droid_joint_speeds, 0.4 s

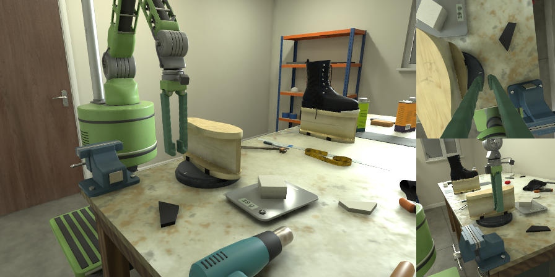R joints 96 33 107 0 40 -1, 9 -534 122, 0 0 -100, -100 9 1, 16. Torso joints 102. Camera -444 -1217 374, 63 73 -26, 75 -66 -1

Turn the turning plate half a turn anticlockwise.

[-0.09, 0.21, 0.00, 0.00, -0.20, 0.08, 1.00, 0.000]
